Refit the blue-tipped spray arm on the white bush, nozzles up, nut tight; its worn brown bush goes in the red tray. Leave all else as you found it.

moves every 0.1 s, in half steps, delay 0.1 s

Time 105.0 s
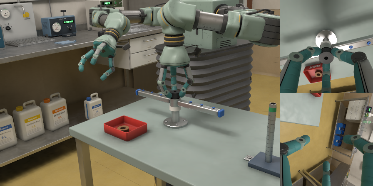C518 R458570527461558428432429480080t500452646i542524646m458524647e456532635 L526583489500600500586500449026t500520646i518490647m482489647e595538489

L502496501500546500500t500481491
L502496501500584500500t500483491i476513485m523513486
L500496503500610500500
L500496503500620500500t500481490i473515483m526515484
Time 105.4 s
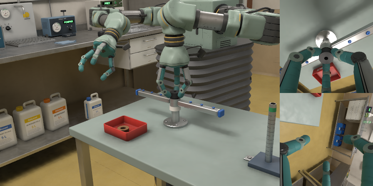C518 R458570527461558428432429480080t500452646i542524646m458524647e456532635 L526583489500600500564500423025t500520646i518490647m482489647e596537489

L500496503500620500500t500483491i476513485m523514486
L500496503500622500500t500483492
L500496503500620500500
L500496503500620500500
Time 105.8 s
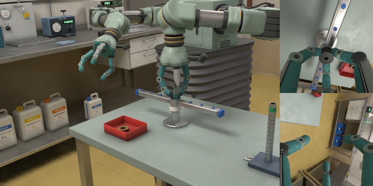C518 R458570527461558428432429480080t500452646i542524646m458524647e456532635 L526583489500600500494500400025t500520646i518490647m482489647e596533489

L502496504498620499500
L502496504498622499500
L502496504500622500500
L502496504500618500500i477513486m524512486
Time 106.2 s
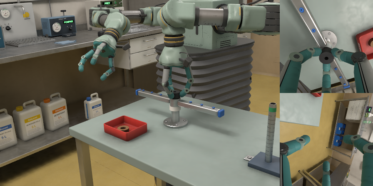C518 R458570527461558428432429480080t500452646i542524646m458524647e456532635 L526583489500600500427500432025t500520646i518490647m482490646e596530490

L502496504500600500500
L502496504500582500500t500481491i476514485m525513485
L502496504500568500500t500479489i473515482m528515483
L502496504500564500500t500477487i470517479m530516480
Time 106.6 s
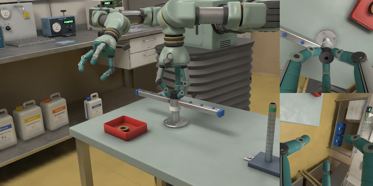C518 R458570527461558428432429480080t500452646i542524646m458524647e456532635 L526583489500600500401500487025t500520646i518491647m482489646e597527490

L502496504500562500500t500475486i468517477m531517478
L503496503500562500500
L503496503498564499500
L503496503498564499500
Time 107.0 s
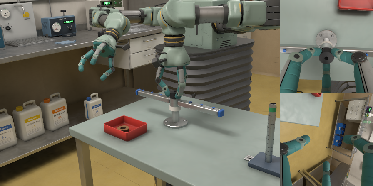C518 R458570527461558428432429480080t500452646i542524646m458524647e456532635 L526583489500600500403500526025t500520646i517490646m482490646e597526490

L502496504500564500500
L502496504500560500500i470519478m533515479
L503496505500548500500
L503496505500536500500i472521478m534513478
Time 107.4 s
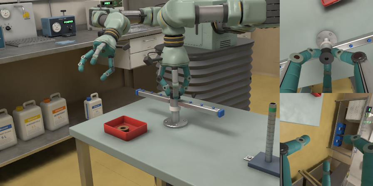C518 R458570527461558428432429480080t500452646i542524646m458524647e456532635 L526583488500600500420500560025t500520646i515488646m480492647e597525490

L502496504500496500500
Li473522479m535512478
hold
hold
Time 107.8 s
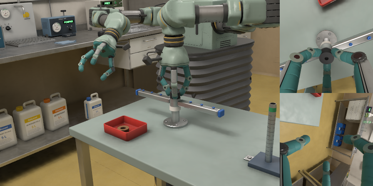C518 R458570527461558428432429480080t500452646i542524646m458524647e456532635 L526583489500600500421500562025t500520646i516489646m481491647e597524490

hold
L503496503500514500500
L503496503498528499500
L503496503498540499500i472522478m535512478
L505496504499542502500
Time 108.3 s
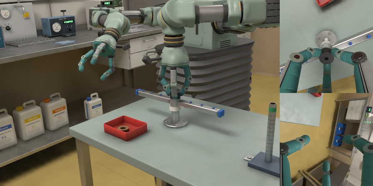C518 R458570527461558428432429480080t500452646i542524646m458524647e456532635 L526583489500600500426500567025t500520646i516489646m480491647e597524490

L505496504499544502500i475524478m537509477
L505496504500542500500
L503496503500530500500i475527477m537506477
Lt499476487i474528477m537505478
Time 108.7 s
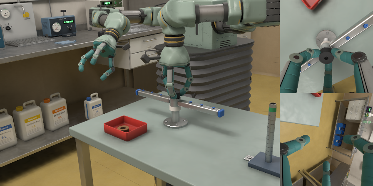C518 R458570527461558428432429480080t500452646i542524646m458524647e456532635 L526583489500600500445500583025t500520646i516487647m480494646e597524490

Lt499476487i475529477m538504478
hold
L502496501t499476486i476530476m538503478
L502496501498504499500
L502496501498516499500
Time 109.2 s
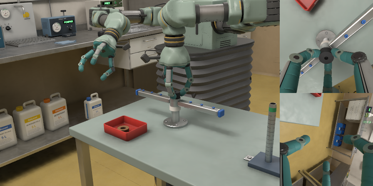C518 R458570527461558428432429480080t500452646i542524646m458524647e456532635 L526583489500600500450500586025t500520646i515486647m481494646e597523490

L502496501498530499500t499475486i477531476
L502496501500540500500
L502496501500542500500
L502496501500530500500t499475487i478532477m537504479
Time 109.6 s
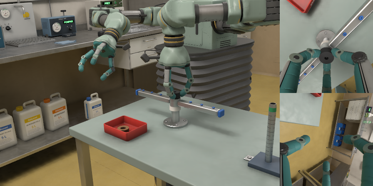C518 R458570527461558428432429480080t500452646i542524646m458524647e456532635 L526583489500600500461500592024t500520646i515487646m482491646e597523491

Lt499475487
Lt499475487i479534477m538502479
L502496501499506502500t499474486i479534476m537501479
Lt499474486i478535476m536500480
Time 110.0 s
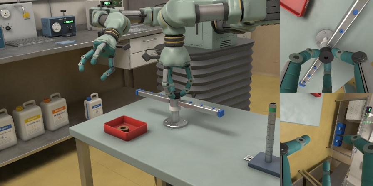C518 R458570527461558428432429480080t500452646i542524646m458524647e456532635 L526583489500600500472500596024t500521646i516486646m482493646e597523491

Lt499474486m535499480
Lt499474486i478536475m535498480
L497496500500516500500t499474485
L497496500500528500500t499474486m535498481
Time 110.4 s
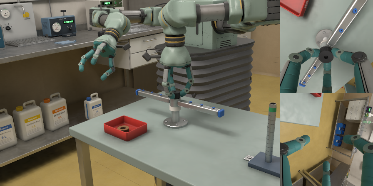C518 R458570527461558428432429480080t500452646i542524646m458524647e456533635 L527583489500600500473500596024t500521646i517487647m484493646e597523491

L496496502498536499500t499474486
L497496503497536500500t499474486m535497481
L496496502499526502500t499474486
L497496503500516500500t499474485m529505482
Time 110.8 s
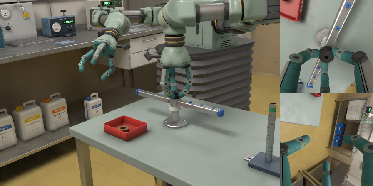C518 R458570527461558428432429480080t500452646i542524646m458524647e456533635 L526583488500600499491501600024t500522647i514487646m495482643e597522491

Lt499472485i481535476m503513497
L502496507t499473485i481531480m503524492
Lt499473485i477515483m494516502
L502498501t500475487i478491493m498521497
